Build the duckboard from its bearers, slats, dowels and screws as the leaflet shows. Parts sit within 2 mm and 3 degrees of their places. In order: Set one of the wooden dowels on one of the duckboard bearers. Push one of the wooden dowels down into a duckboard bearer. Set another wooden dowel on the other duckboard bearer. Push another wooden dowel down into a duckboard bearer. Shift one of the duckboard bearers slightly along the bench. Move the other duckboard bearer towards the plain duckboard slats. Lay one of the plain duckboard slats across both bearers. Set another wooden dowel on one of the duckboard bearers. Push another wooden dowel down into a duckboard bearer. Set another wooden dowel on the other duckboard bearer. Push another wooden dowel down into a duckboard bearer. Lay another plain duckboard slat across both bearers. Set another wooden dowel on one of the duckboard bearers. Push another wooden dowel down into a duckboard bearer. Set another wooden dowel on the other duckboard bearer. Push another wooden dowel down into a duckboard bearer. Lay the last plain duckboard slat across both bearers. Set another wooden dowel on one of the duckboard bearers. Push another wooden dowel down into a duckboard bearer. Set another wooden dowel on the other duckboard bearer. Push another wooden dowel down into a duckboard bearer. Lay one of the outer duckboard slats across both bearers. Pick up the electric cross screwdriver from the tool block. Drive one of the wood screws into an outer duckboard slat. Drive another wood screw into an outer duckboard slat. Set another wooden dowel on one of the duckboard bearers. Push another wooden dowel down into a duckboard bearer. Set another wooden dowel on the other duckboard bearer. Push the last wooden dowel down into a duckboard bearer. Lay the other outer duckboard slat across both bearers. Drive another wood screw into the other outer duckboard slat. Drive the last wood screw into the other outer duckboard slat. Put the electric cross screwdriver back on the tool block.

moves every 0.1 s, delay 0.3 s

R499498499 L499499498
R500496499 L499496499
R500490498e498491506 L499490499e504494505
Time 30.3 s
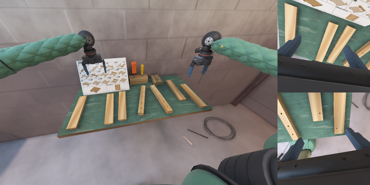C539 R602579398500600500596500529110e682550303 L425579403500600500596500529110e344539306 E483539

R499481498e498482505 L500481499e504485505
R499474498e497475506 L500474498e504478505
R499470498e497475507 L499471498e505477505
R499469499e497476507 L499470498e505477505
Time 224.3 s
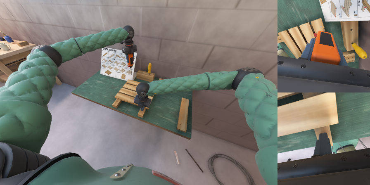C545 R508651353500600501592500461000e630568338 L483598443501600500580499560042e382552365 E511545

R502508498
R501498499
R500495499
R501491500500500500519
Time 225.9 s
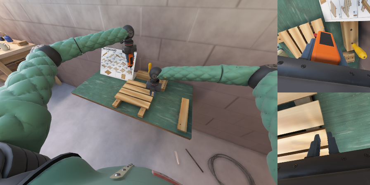C545 R534642389500600499592500462019e642559330 L482598442501600500580499560042e382551364 E511545

R533497545
R534497545
R533497544
R533496545
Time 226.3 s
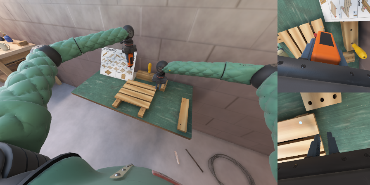C545 R549642409500600499592500462019e643558329 L482598442501600500580499560042e381551364 E511545

R533496545501500500500
R534496545
R532497542e480505513
R527499536
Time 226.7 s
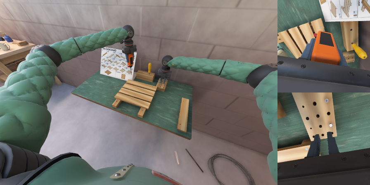C545 R562641429500600499592500461019e641559330 L482598442501600500580499560042e381551364 E511545

R519502524
R509507511
R503505503
hold
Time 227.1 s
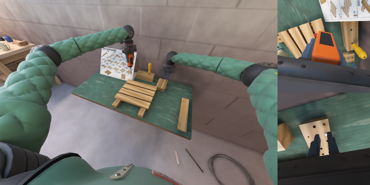C545 R572642442500600500592500461019e636559333 L482598442501600500580499560042e381551363 E511545

hold
R501499498
R501500498
R501507498
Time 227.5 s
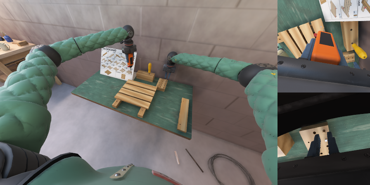C545 R572643443500600500592500461019e635560334 L482598442501600500580499560042e381551364 E511545

R500514498
R500517499
R501515499
R501509499
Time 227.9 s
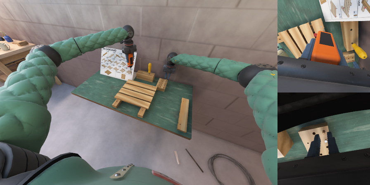C545 R572647442500600500592500462019e635562334 L482598442501600500580499560042e381551364 E511545

hold
hold
R501498498501500500481
hold
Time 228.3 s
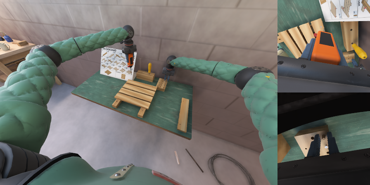C545 R572651443500600500592500461019e634564334 L482598442501600500580499560042e381551363 E511545

hold
hold
R500498499
R500493499
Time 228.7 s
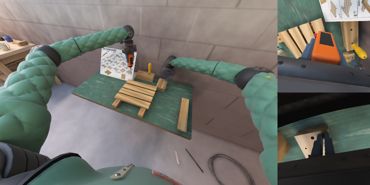C545 R573651443500600501592500461006e634564334 L482598442501600500580499560042e381551364 E511545

R501486499
R501477498
R499473497
R491472493
R480477487
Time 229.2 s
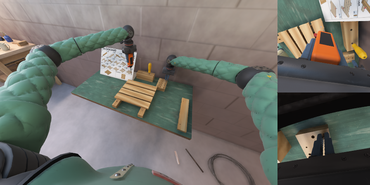C545 R573647442500600501592500461006e635562334 L482598442501600500580499560042e381551363 E511545

R466486479
R455494473
R450499470e483503511
R452500470e481503512
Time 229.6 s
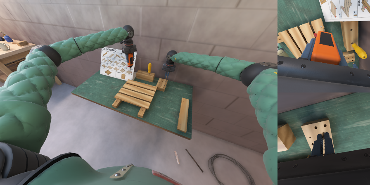C545 R565637438500600501592500461006e636557334 L482598442501600500580499560042e381551364 E511545

R452500470499500501500e480505512
R450500469
R451501469
R451500469
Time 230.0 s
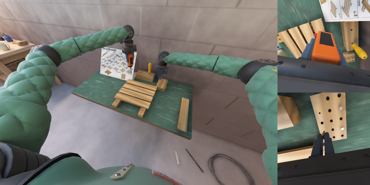C545 R544638426500600501592500461006e632557336 L482599442501600500580499560042e381552364 E511545

R450500469
R450500470
R450499470
R451499470
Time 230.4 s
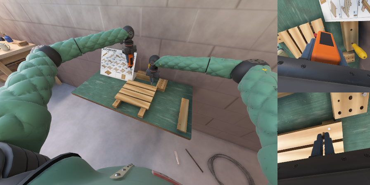C545 R523639413500600500592500461006e624558340 L482599442501600500580499560042e382552364 E511545

R451500469
R451500469
R451500470e463504514
R451500470e462505513
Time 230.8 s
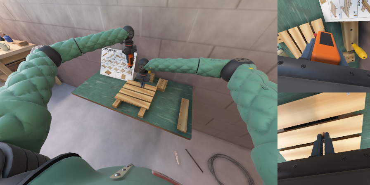C545 R505640403500600500592500461006e614559346 L482599442501600500580499560042e382552364 E511545

R452499470
R450499469
R452500470
R451500469
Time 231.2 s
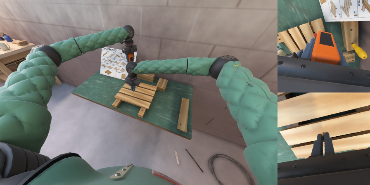C545 R481640389500600500592500462006e600559351 L483598442501600500580499560042e382551364 E511545

R456502473
R463506477
R478510485
R491511492
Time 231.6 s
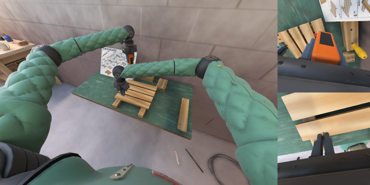C545 R461641377500600500592500462006e583561354 L483598442501600500580499560042e383551364 E511545

R499507498
hold
hold
hold
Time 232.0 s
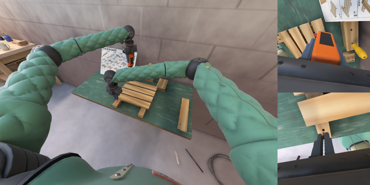C545 R456645373500600500592500461006e578564355 L483598442501600500580499560042e383551364 E511545

R501503499
R501508500
R501510500
R501510499
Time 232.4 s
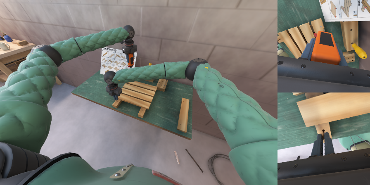C545 R455645373499600500592501462006e578565355 L483598442501600500580499560042e383551364 E511545

R500509498
R500507498
R501505499
R501505499500500500500
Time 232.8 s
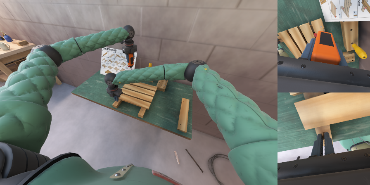C545 R455650374500600500592500461006e577567354 L483598442501600500580499560042e383551364 E511545

R501504499
hold
R501503499
R501501499
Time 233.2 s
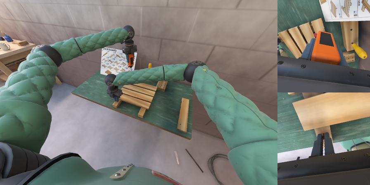C545 R455651374500600500592500462006e577568355 L483598443501600500580499560042e383552365 E511545

R501499499500500499510
R501499499501500499509
R500498499501500500500
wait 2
R501494498
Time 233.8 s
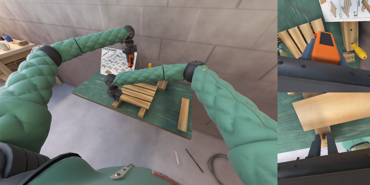C545 R455651374501600501592500461016e577567354 L483598442501600500580499560042e383551364 E511545

R501490499
R501488499
R501488499
R500492499
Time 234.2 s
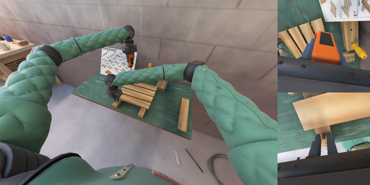C545 R455649374500600501592500461015e577566355 L483598442501600500580499560042e383551364 E511545

hold
hold
R501499499500500500485
hold
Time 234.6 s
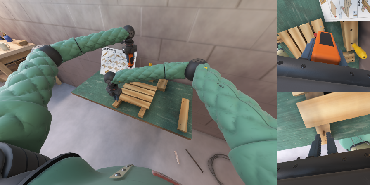C545 R455646374500600501592500462015e577565355 L483598442501600500580499560042e383551364 E511545

hold
hold
R501499498
R501504498
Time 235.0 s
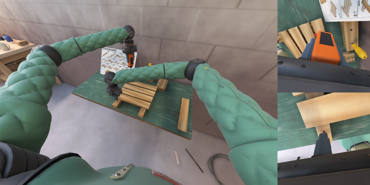C545 R455646374500600501592500462000e577565355 L483598442501600500580499560042e383551364 E511545

R501510499
R502514499
R502517499
R503520498
R503520498
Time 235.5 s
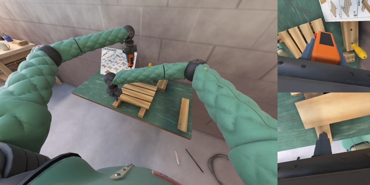C545 R455649374500600501592500462000e577566355 L483598442501600500580499560042e383552365 E511545

R503521498
R503521498
R503520498
hold
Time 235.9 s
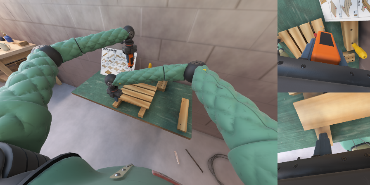C545 R455651375500600502592501462000e577568355 L483598443501600500580499560042e383552365 E511545

hold
R502508499
R501498499
R500494499
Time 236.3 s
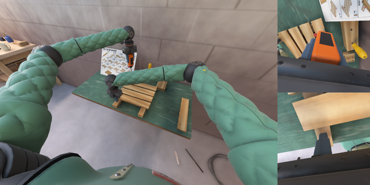C545 R455651375500600501592501462000e577568356 L483598443501600500580499560042e383552366 E511545

R501491499500500500540
R507483496500500500540
R517478494501500500540
R533482492500500500540
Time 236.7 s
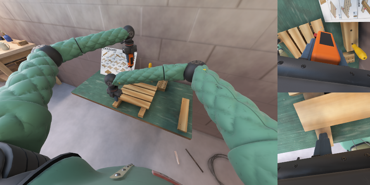C545 R455650374500600500592500461004e577567354 L483598442501600500580499560042e383551364 E511545

R548491491500500500529
R557496490
R559497489
R558496489
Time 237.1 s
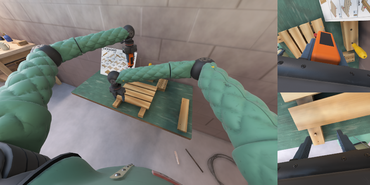C545 R471643371500600501592500461073e590562353 L483598442501600500580499560042e383551364 E511545

R558496489
R558496488499501500500e551495479
R558496488
R558496489
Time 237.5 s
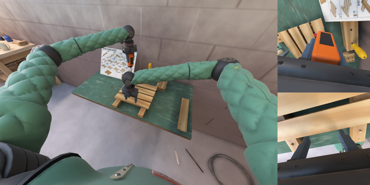C545 R494642367500600501592501461073e613560346 L483598442501600500580499560042e382551364 E511545

R558497489
R557496489
R558496489
R557496489e544493465
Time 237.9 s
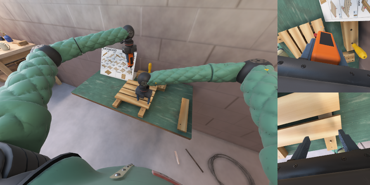C545 R519641363500600501592501461073e635557335 L482598442501600500580499560042e382551364 E511545

R558496489
R558496489
R558497488
R557496489500501499500
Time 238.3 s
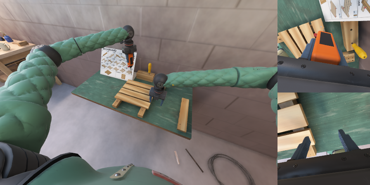C545 R539640359500600501592501461073e655554319 L482598442501600500580499560042e381552364 E511545

R558496489e535495455
R557496489
R556496489
R553496490
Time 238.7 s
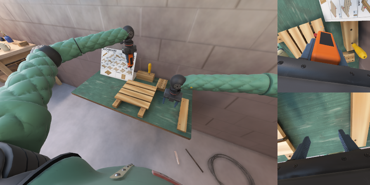C545 R563639355500600501592500460073e672552299 L482598443501600500580499560042e381552364 E511545

R547498491e520500462
R530502494e510500479
R515506497
R504506499
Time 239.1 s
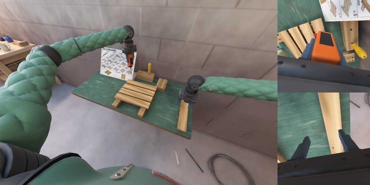C545 R587638351500600501592500460073e684551279 L482598443501600500580499560042e381552365 E511545

hold
hold
hold
hold
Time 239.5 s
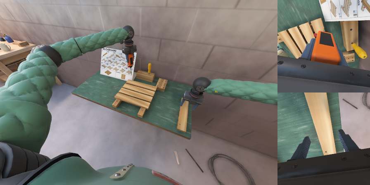C545 R590640351500600500592500460073e685552275 L482598443501600500580499560042e381552365 E511545

hold
hold
R498498500
hold
hold
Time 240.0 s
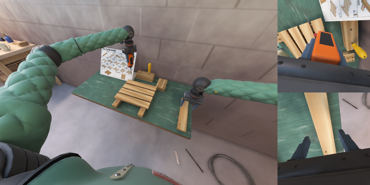C545 R590640351501600500592500460073e685552275 L482598443501600500580499560042e381552365 E511545

hold
R499507498
R499517498
R499529498
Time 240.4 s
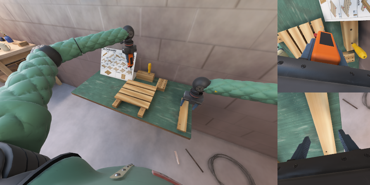C545 R589640351501600500592500460073e685551275 L482598443501600500580499560042e381552365 E511545

R499537499500500501500
R499534499e494516511
R500523499e495508510
R500513499
